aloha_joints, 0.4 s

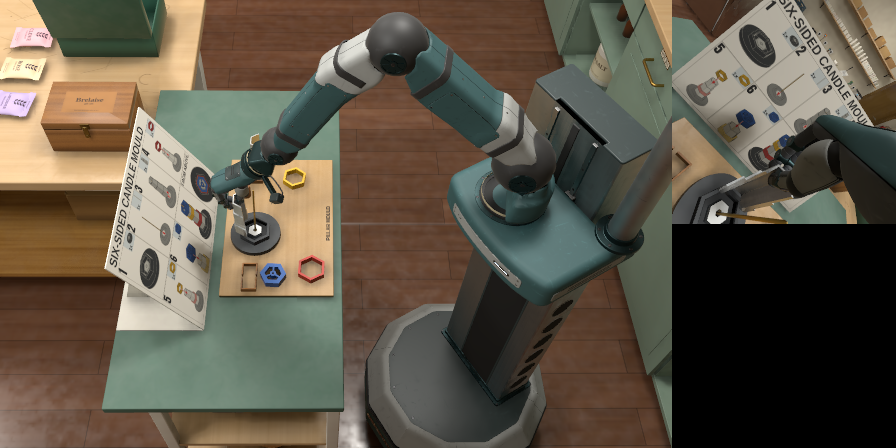R joints 41 41 109 -9 -15, 495 -373 162, -8 -14 -99, 87 -49 0, 0, tips 15 39 125, 24 53 126, 6 53 126. Torso joints 815. Base. Camera 788 530 1418, -30 -48 -82, -86 51 2
[0.720, 0.722, 1.910, -0.153, -0.267, 0.00, 0.015, 0.039, 0.125, 0.024, 0.053, 0.126, 0.006, 0.053, 0.126, 0.815, 0.000, 0.000, 0.000]

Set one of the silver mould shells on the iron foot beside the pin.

[0.722, 0.709, 1.931, -0.161, -0.269, 0.00, 0.016, 0.045, 0.123, 0.023, 0.050, 0.124, 0.006, 0.050, 0.125, 0.815, 0.000, 0.000, 0.000]
